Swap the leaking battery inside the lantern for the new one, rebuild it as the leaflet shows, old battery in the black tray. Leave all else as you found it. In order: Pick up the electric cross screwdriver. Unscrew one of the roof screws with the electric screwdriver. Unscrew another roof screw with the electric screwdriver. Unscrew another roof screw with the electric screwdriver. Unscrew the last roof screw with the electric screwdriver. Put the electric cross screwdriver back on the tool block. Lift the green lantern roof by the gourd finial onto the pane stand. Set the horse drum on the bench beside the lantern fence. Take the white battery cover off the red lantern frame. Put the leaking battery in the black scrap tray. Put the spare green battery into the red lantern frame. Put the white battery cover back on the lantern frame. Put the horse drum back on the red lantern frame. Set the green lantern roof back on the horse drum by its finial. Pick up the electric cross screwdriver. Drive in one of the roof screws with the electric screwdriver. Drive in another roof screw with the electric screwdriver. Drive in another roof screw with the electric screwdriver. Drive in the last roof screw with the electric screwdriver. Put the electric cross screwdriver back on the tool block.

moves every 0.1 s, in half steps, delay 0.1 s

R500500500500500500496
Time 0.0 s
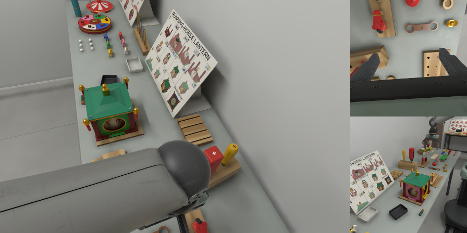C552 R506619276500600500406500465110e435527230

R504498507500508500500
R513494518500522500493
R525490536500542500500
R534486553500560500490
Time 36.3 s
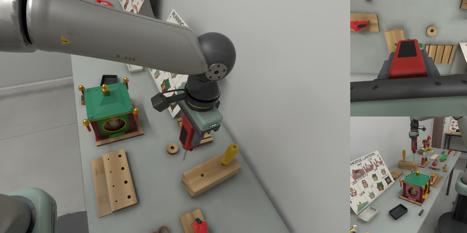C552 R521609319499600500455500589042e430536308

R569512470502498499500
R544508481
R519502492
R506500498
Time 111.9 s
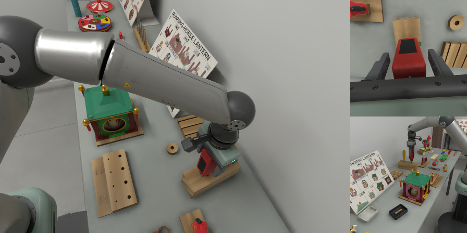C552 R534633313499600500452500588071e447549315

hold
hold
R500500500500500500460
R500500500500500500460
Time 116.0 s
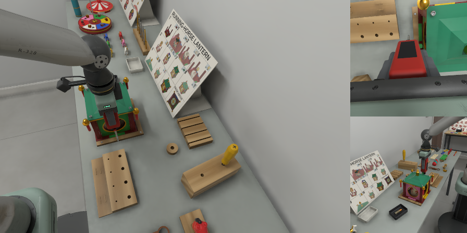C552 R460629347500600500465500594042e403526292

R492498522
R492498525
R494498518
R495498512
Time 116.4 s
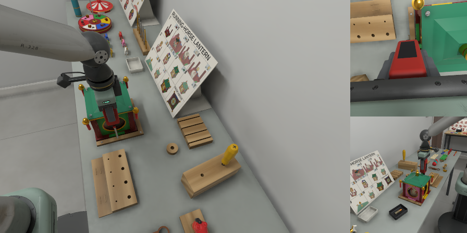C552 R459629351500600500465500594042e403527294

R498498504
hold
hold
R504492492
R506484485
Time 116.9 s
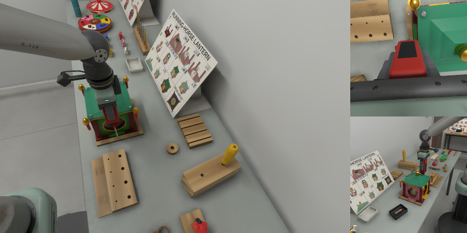C552 R458629352500600500465499594042e403527295

R504470486
R502454496
R498428501
R494406502
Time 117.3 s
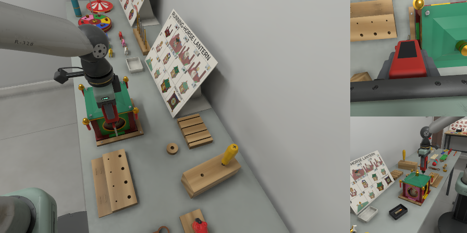C552 R459623350500600500465499594042e403526290

R477396504
R457400511
R436420514
R425446516498500501500
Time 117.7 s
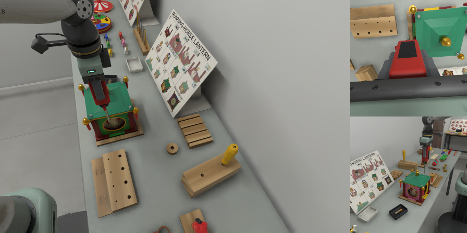C552 R454602351500600501465499594042e403525278

R436468514
R457484511
R478494505
R491498502
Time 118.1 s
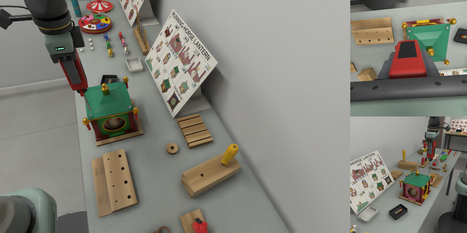C552 R441594354500600500465500594042e403525272

hold
hold
R499520498
R499540498
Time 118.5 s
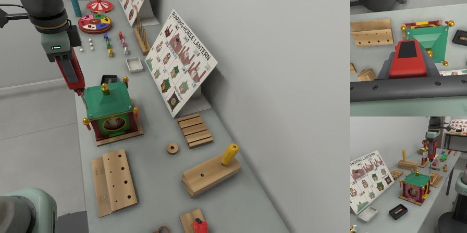C552 R440594354500600500465500594042e403525272

R499542498
R499532498
R499516498
R497514500
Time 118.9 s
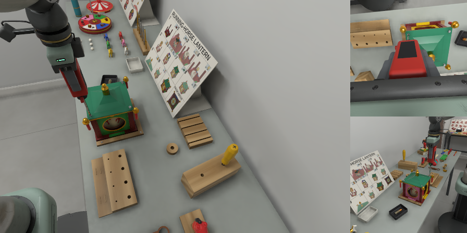C552 R440601354500600501465500594042e403524273

R498514501
hold
hold
hold
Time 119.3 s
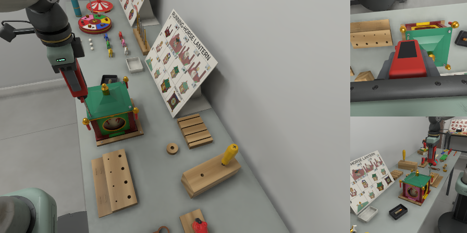C552 R440601354500600500465500594042e403525273

R497516500
hold
hold
hold
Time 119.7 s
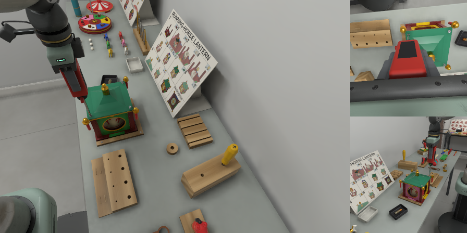C552 R440601354500600500465500594042e403525273

hold
R499516498
hold
hold
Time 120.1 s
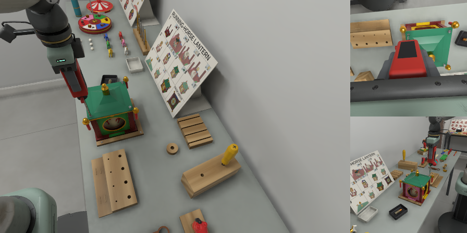C552 R440601354500600500465500594042e403525273

hold
hold
R497516500
hold
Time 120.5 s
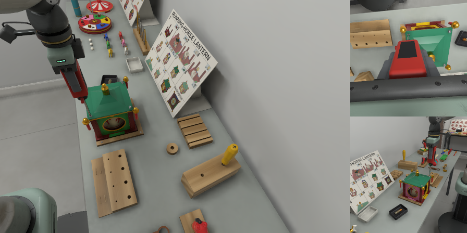C552 R440601354500600500465500594042e403525273

hold
hold
hold
hold
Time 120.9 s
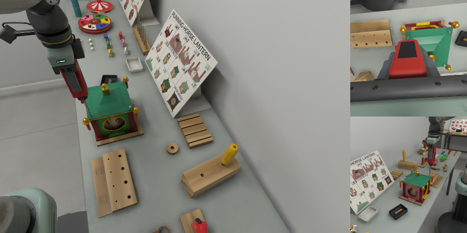C552 R440602354500600500465500594042e403525273

hold
hold
hold
hold
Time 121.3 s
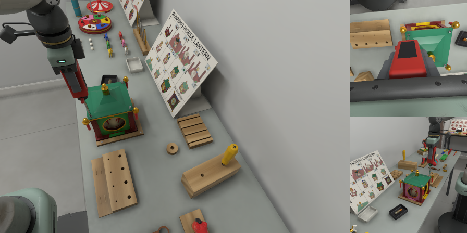C552 R440602354500600500465500593042e403525273

hold
hold
hold
hold
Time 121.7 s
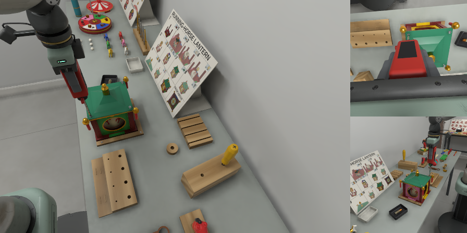C552 R440602354500600500464500593042e403525273

hold
hold
R500514500
R500514500
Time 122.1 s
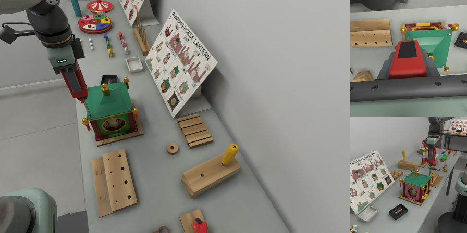C552 R440602354500600500463500593042e403525274

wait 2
R500508500500500500500
R500502500500494500500
R500500500500490500500
R500496500500488500500
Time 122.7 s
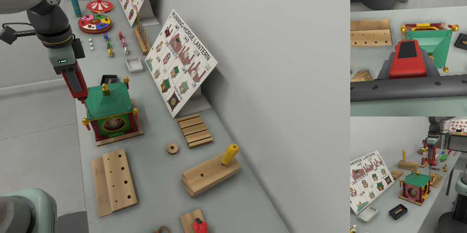C552 R440602354500600500460500592042e403525273

R500490500
R500482500
R500476500
R497472503
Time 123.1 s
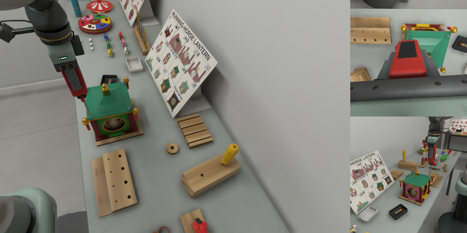C552 R440599354500600500456500590042e403525273

R493474519500502500500
R485480539
R474486569500504500500
R467490591500506500500
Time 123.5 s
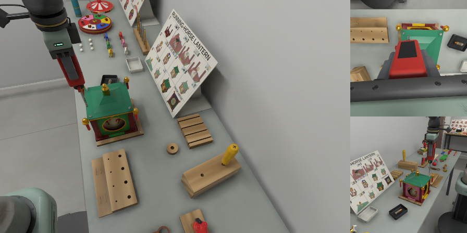C552 R437594360500600500457500590042e402525276

R463494599500508500500
R464498593500510500500
R471500571501508502500e477514566
R482500547503506500500
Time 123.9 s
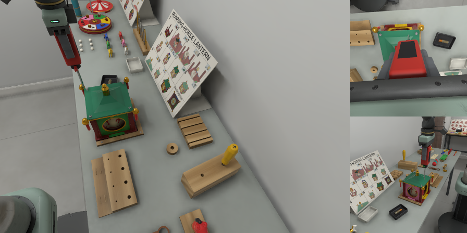C552 R429594381500600499463501593042e398527295

R491496523
R500498506500500500500
hold
hold
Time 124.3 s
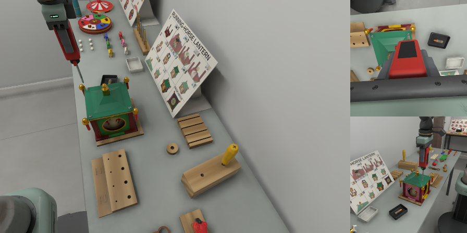C552 R428594385499600500465500594042e396528301

hold
R502518499500504500500
R504538499
R504542499500504500500
R502532499
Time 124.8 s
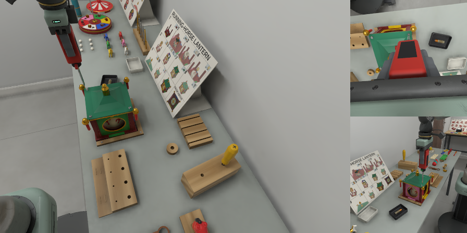C552 R428598385499600500466500594042e395528301

R500518500
R497516500
hold
hold
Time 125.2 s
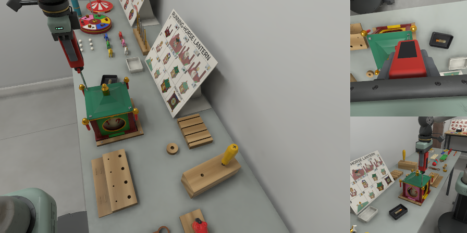C552 R429601385500600500468500595042e395528302

hold
hold
R497516500
hold
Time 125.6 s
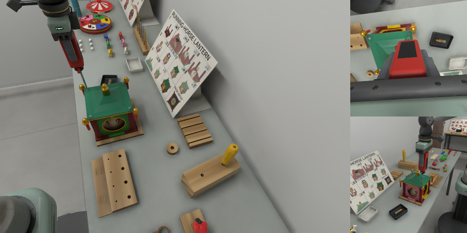C552 R429601385500600500467500595042e395528302

R497518500
hold
hold
hold
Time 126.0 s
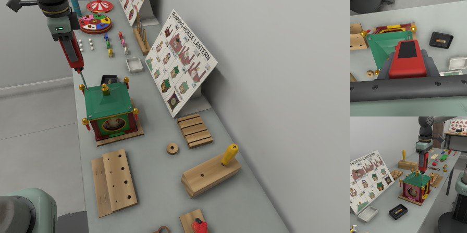C552 R429601385500600501468500595042e395528302

hold
hold
hold
R497518500
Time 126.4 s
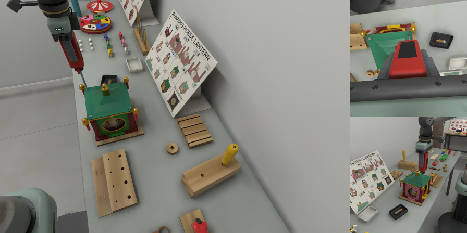C552 R429601385500600500467500595042e395528302

hold
hold
hold
hold
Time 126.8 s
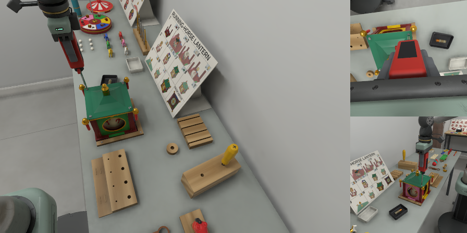C552 R429601385500600500468500595042e395528302

hold
hold
R499516498
hold
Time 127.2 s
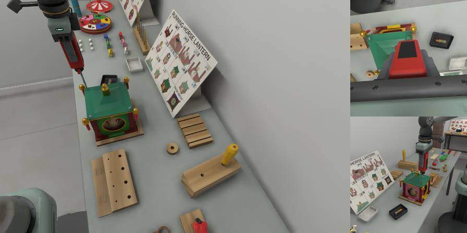C552 R429602385500600500468500595042e395528302

hold
hold
hold
hold
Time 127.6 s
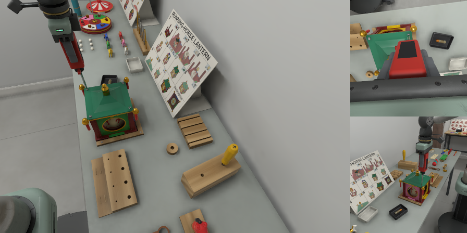C552 R429602385500600501467500594042e395528302

hold
R498514501498502501500
hold
hold
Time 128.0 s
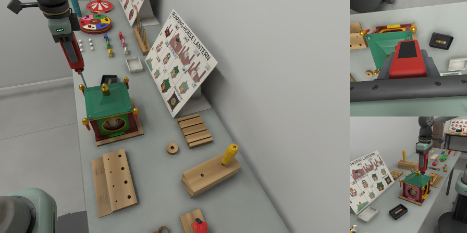C552 R429602385500600500465500594042e395528302

hold
R499508498498500501500
R499502498498494501500
R499500498498490501500
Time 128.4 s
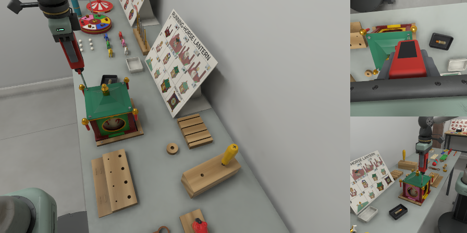C552 R429602385500600500464500593042e395528302

R499496498498488501500
R499490498
R499482498
R500476500
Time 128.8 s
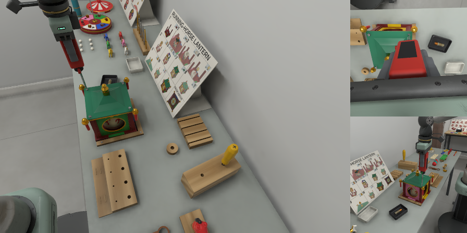C552 R428601385500600499459500591042e396528302

R504470502
R519474507
R540482516500502500500
R567488524500506500500
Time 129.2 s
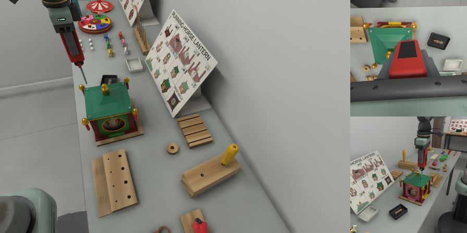C552 R431595386500600499459500591042e396529302

R591488530502508499500
R599492534502508499500
R594498533500508500500
R573500525500508500500
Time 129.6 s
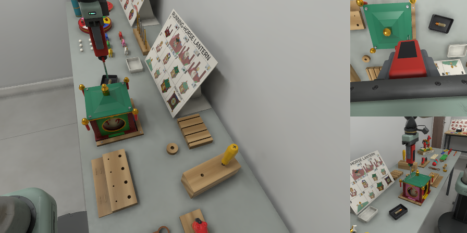C552 R450593393500600500464500593042e400534315

R550500516
R522498508502502499500
hold
hold
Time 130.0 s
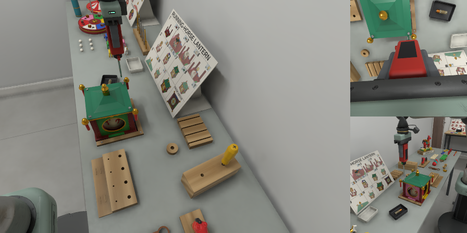C552 R460594396499600500467500594042e405539324

hold
hold
R502518499
R503538500
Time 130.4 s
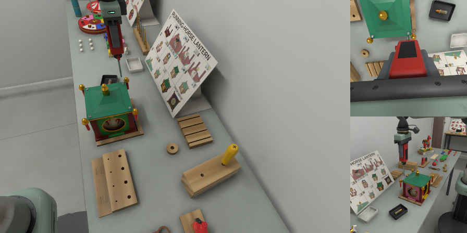C552 R460594396500600500467500594042e405538324

R501542502
R500532500
R499516498
R500516500
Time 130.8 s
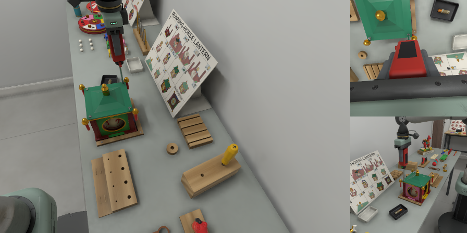C552 R460601396500600500467500594042e405539324

hold
hold
hold
R500518503
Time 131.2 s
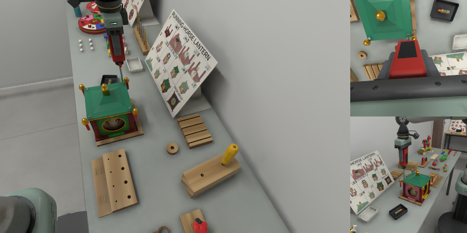C552 R460601396500600500467500594042e405539324

hold
hold
hold
hold
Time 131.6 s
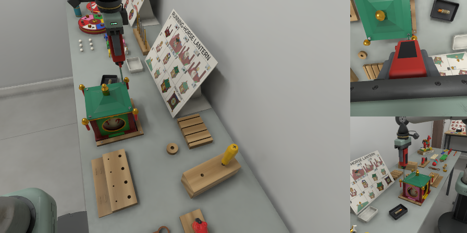C552 R460601396500600500467500594042e405539324

hold
R500518500
hold
hold
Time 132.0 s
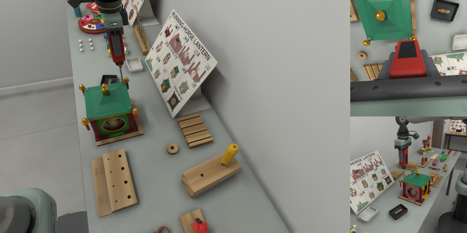C552 R460601396500600500467500594042e405539324

hold
hold
hold
R500518503
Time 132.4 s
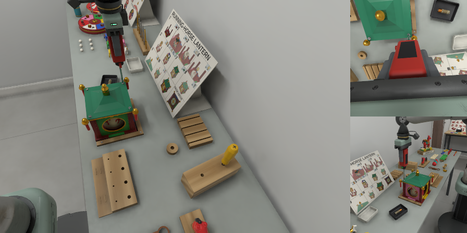C552 R460601396500600500467500594042e405539324

hold
hold
hold
hold
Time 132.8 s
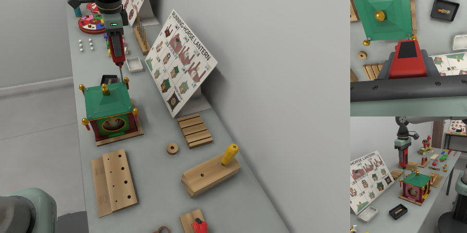C552 R460602396500600500467500594042e405539324

hold
R500516500
hold
hold
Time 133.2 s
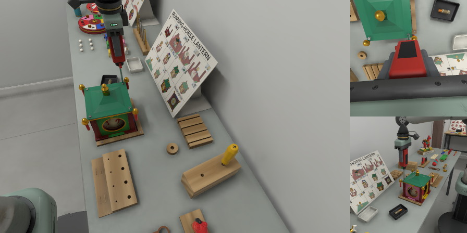C552 R460602396500600500467500594042e405539324

hold
hold
hold
hold
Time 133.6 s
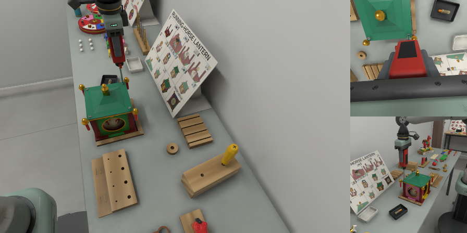C552 R460602396500600500466500594042e405539324

hold
hold
hold
hold
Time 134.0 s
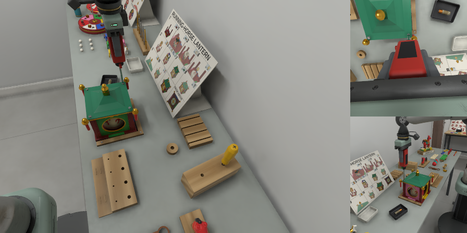C552 R460602396500600500465500594042e405539324

hold
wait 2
R501508502498500501500
R501502502498496501500
R500500500500490500500
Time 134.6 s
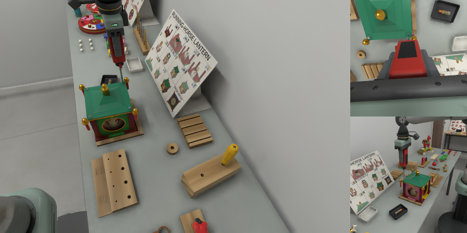C552 R460602396500600500464500593042e405539324

R499496498500488500500
R500490500500492500500
R500482500
R500474500
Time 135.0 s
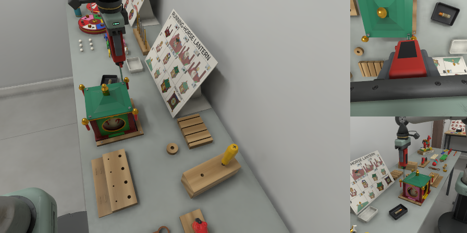C552 R460601396500600500458500591042e405539324

R500470497500502500500
R507474481
R513482460500502500500
R523486431500504500500
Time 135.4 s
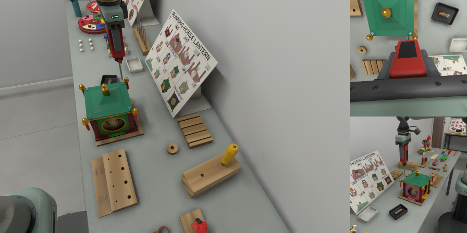C552 R461595393500600500459500591042e406538322

R530488409500506500500
R533492399500508500500
R532496405500510500500
R525498427498508501500
